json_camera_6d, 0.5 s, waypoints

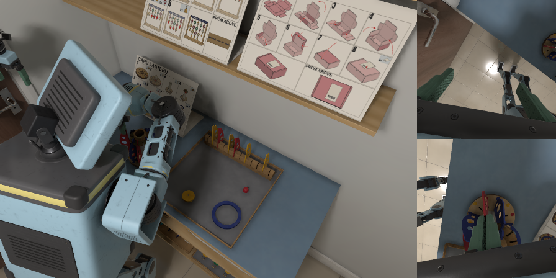R -392 -37 1326, -1 65 76, 11 -76 65, 3. L -749 -228 1104, -1 65 76, 97 20 -16, 110. Base. Camera 1157, 0 -65 -76
{"right": {"position": [-0.392, -0.037, 1.326], "rotation": [-0.994, -0.086, 0.062, 0.105, -0.757, 0.645], "gripper": 0.003}, "left": {"position": [-0.749, -0.228, 1.104], "rotation": [0.257, -0.735, 0.628, 0.966, 0.204, -0.158], "gripper": 0.110}, "base": [0.000, 0.000, 0.000]}

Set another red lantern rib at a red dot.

{"right": {"position": [-0.377, -0.035, 1.324], "rotation": [-0.994, -0.086, 0.062, 0.105, -0.756, 0.646], "gripper": 0.000}, "left": {"position": [-0.748, -0.228, 1.104], "rotation": [0.257, -0.735, 0.628, 0.966, 0.204, -0.158], "gripper": 0.110}, "base": [0.000, 0.000, 0.000]}
